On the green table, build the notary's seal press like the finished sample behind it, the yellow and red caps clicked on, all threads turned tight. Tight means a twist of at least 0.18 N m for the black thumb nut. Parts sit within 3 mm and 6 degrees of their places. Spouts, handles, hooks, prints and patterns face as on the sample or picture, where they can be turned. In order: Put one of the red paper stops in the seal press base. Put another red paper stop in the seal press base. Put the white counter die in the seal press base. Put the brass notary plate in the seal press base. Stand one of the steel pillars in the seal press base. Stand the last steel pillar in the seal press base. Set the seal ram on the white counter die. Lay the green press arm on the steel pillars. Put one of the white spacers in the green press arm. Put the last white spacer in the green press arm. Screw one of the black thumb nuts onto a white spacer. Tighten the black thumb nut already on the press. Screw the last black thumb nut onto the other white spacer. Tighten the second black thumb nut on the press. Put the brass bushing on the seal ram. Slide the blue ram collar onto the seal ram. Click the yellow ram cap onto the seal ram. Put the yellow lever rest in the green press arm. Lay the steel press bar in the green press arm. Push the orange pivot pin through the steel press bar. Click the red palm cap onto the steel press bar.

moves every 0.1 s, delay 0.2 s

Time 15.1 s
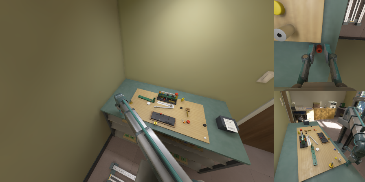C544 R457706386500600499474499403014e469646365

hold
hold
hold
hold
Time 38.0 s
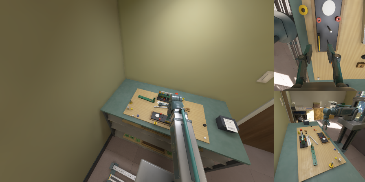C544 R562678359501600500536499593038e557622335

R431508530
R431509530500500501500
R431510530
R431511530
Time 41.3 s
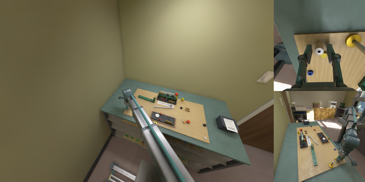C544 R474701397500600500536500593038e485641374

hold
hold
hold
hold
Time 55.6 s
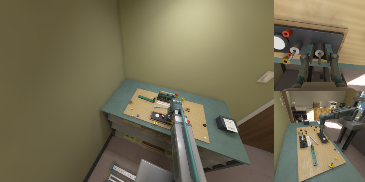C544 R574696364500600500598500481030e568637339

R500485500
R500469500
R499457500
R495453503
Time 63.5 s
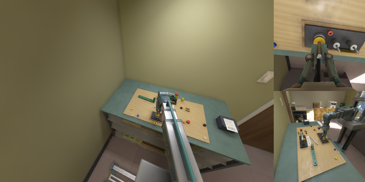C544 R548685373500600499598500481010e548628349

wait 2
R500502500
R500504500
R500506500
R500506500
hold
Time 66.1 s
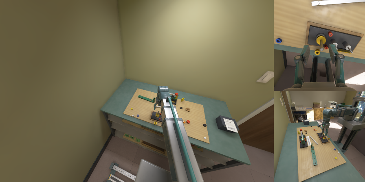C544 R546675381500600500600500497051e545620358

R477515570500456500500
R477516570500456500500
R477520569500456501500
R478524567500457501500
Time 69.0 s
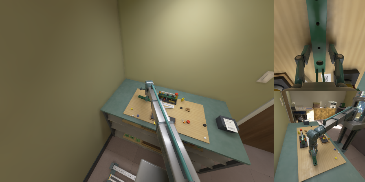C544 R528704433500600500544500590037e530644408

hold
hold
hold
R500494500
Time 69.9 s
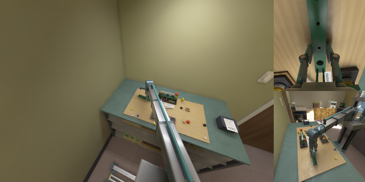C544 R528700431500600500549500587033e531641406

R511481477500530500500
R512484475500532500500
R512485475500533500500
R512486475500534500500
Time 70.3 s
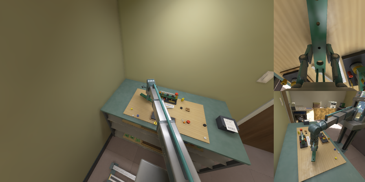C544 R531694425500600500572500569033e533636400

R512486475500534500500
R512486475500534500500
R512486475500533500500
R512485475500533500500
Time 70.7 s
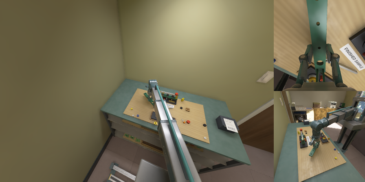C544 R535691418500600500592500539033e537633393

R512486475500533500500
R512486475500534500500
R512486475500534500500
R512485475500534500500
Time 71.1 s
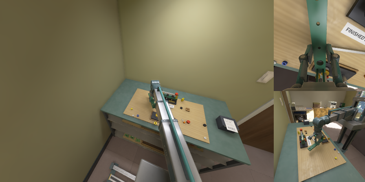C544 R539687410500600500600500504033e540629385

R512485475500533500500
R511486475500533500500
R511486475500534500500
R512486475500534500500
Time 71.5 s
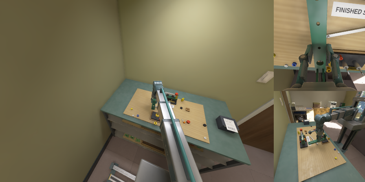C544 R543683402500600500595500468033e543626377

R512486475500534500500
R512486475500534500500
R512486475500534500500
R512486475500534500500
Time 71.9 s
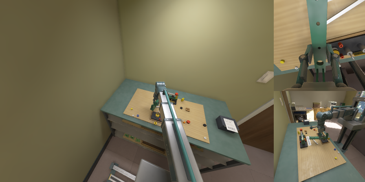C544 R546679395500600499577500436033e546623370

R512486475500533500500
R512487475500533500500
R512488475500534500500
R512490475500534500500
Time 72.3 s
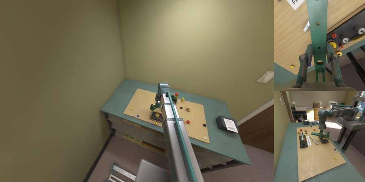C544 R550676387500600499549500413033e550620362

R512493475500534500500
R512496475500534500500
R512497475500534499500
R512498475500534499500
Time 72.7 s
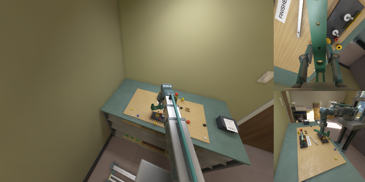C544 R554674380499600500514500401033e553619355

R511499476500532499500
R510501478500530500500
R508505483500523500500
R506507488500516500500
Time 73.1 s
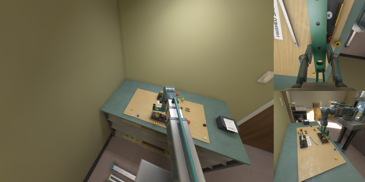C544 R558674372500600500479500402033e556619347

R503506493500509500500
hold
hold
hold
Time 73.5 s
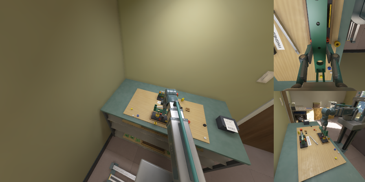C544 R559677369500600500465500406033e557621344

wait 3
R500501499
R500504499501500500500
R500507499
R500508500
R500510500
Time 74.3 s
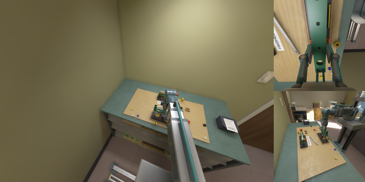C544 R559678369500600500465500406033e557622344

R500511500
R500511500
R500511500
R500515500
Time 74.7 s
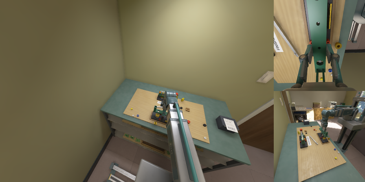C544 R559682369500600500465500406033e557625344

R500519499
R500518499
R500513500
R500507500
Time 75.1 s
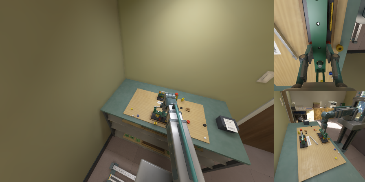C544 R559687369500600500465500406033e557630344

hold
hold
hold
R500501500500500500510
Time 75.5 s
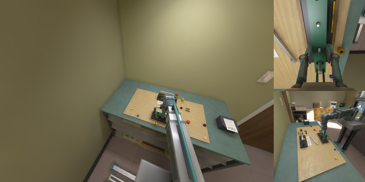C544 R559690369500600500465500406033e557632344

hold
hold
hold
R500497500
R500490499
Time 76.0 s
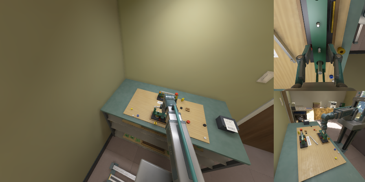C544 R559690369500600500465500406044e557632344

R499478500500500500491
R496465500
R487456501
R473453503
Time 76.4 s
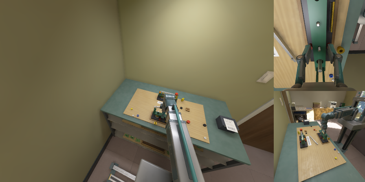C544 R559686369500600500465500406044e557628344

R458458504
R444468506
R435480507
R430492508
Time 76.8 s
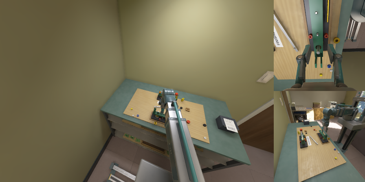C544 R551673370500600501465500406035e548617345

R429506507
R431520507
R433531507
R436538507
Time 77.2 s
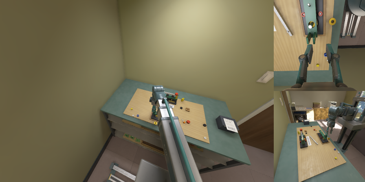C544 R530670372500600500465500406034e530617347

R437540507
R438541506
R439541506
R442540506
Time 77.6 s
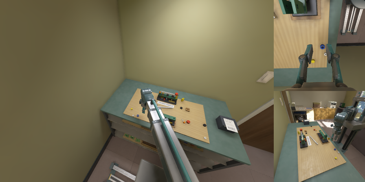C544 R510682374500600500465500406035e514626350

R450534505
R462526504
R475517502
R486509501
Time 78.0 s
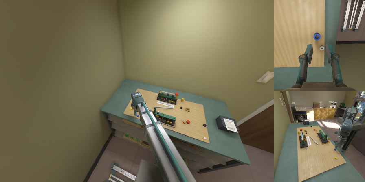C544 R492694376500600500465500406035e500636353

hold
hold
hold
hold
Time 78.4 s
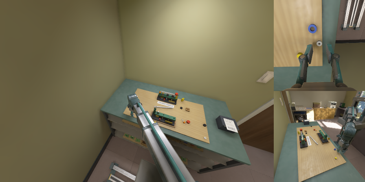C544 R487697376500600500465500406035e497638353

R500504500
R500508500
R500514501
R500518501
R500518500
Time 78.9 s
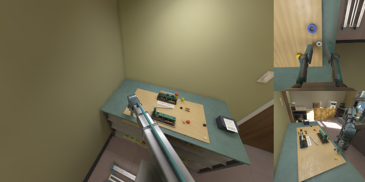C544 R487699376500600500465500406035e497639353

R500514500
R500509500
hold
hold
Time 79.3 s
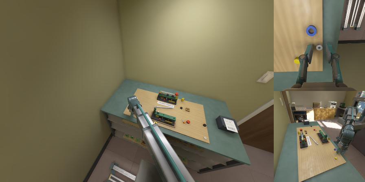C544 R487704376500600500465500406035e497643353

R500501500499500500465
hold
hold
hold
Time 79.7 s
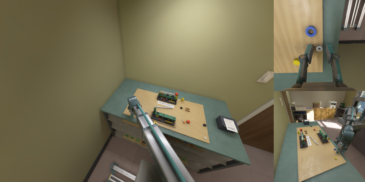C544 R487704376500600500465500406032e497644354

hold
hold
hold
hold
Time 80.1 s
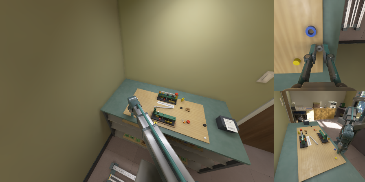C544 R487704376500600499465499406016e497644354

R501493500
R503486500
R511475499
R521468497
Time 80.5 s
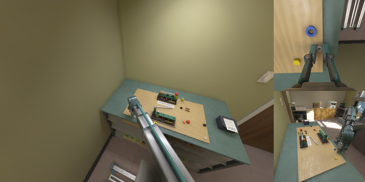C544 R488703376500600499465499406016e497643354

R536462496
R547460494
R555459493
R558459493
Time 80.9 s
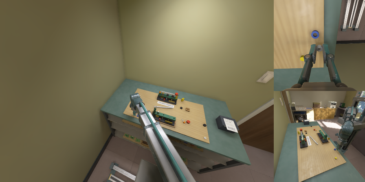C544 R496692376499600500465499406016e505634352

R559459493
R560460493
R561462493
R562465492
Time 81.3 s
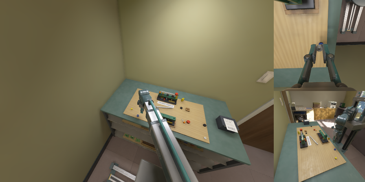C544 R514679374499600500465499406016e520623349

R564473492
R567484492
R569498492
R568511492
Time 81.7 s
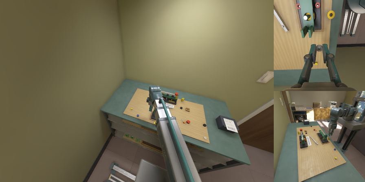C544 R534670371499600500465499406016e537615347

R562522492
R554529493
R540528495
R526523497
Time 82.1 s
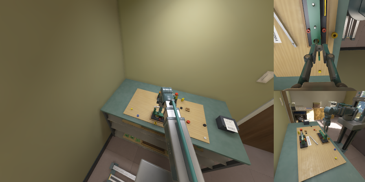C544 R554675369499600499465499406016e553619344

R513515499
hold
R502503500
hold
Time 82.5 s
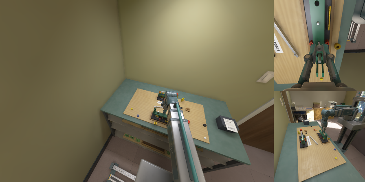C544 R560681368500600499465499406016e558624344

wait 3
R500503500
R500505500
R500508500
R500509500
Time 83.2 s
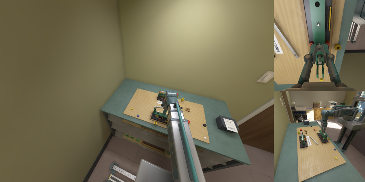C544 R561681368500600499465499406016e558625344

R500511500
R500513500
R500513500
R500510500
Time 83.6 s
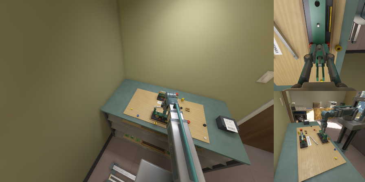C544 R561684368500600500465499406016e558627344

R500506500
hold
hold
R500507500
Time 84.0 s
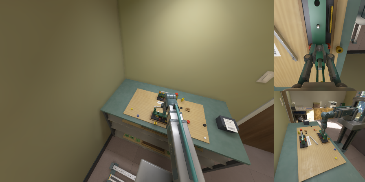C544 R561686369500600500465500406016e558629344

R500507500
R500507500
R500508500
hold
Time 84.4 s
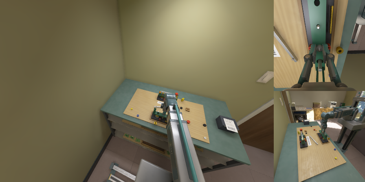C544 R561687369500600500465500406016e558629344

R500509500
hold
hold
R500505500
R500501500500501500511
R500500500
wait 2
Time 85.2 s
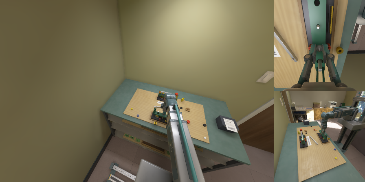C544 R561687369500600500464500407016e558630344

hold
hold
R500499500
R500493500
R501486499500500500508
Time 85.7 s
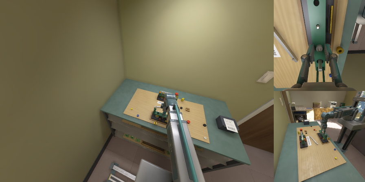C544 R561687368500600500464500407027e558629344

R505477497
R512473494
R525477486
R538485479
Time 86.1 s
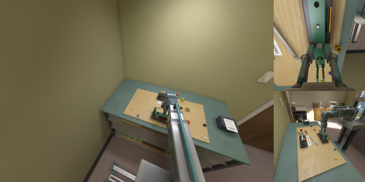C544 R562681368500600500464500407035e559625343

R551494471
R559501467
R563508464
R564513464
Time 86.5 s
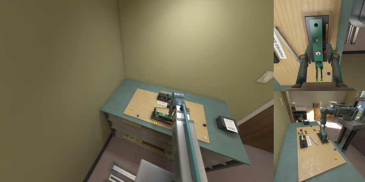C544 R575678360499600500464500407035e570622336

R564517463
R564519464
R564519463
R564519464
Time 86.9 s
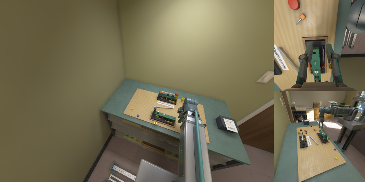C544 R595682349499600500464500407035e586626326

R564520464
R564520464
R564520464
R563519464
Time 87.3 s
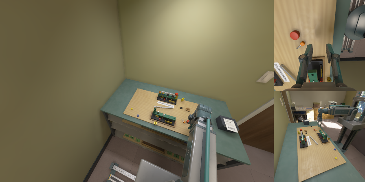C544 R615688338499600500464500407035e602630317

R561518465
R557517468
R546514474
R533510481
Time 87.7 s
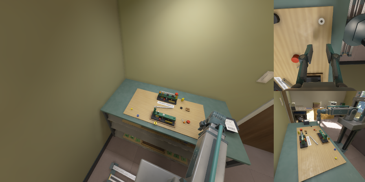C544 R634694328499600500464500407035e617635309

R519506489
hold
hold
hold
